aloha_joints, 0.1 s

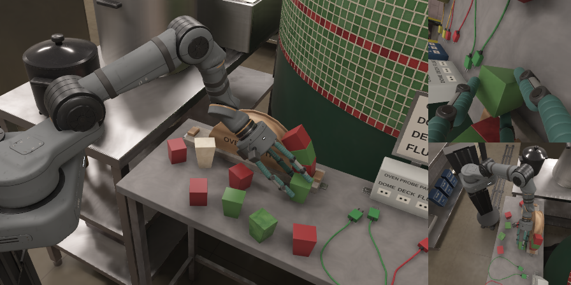R joints -48 28 64 98 -124 52 -4, 710 112 62, 65 -46 -61, -75 -52 -40, 57. Torso joints 935. Base. Camera 319 -624 819, 16 77 -62, 98 -17 3
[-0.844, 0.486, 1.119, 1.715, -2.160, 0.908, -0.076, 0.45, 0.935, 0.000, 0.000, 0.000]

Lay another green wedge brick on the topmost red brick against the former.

[-0.844, 0.486, 1.089, 1.729, -2.143, 0.906, -0.096, 0.36, 0.935, 0.000, 0.000, 0.000]
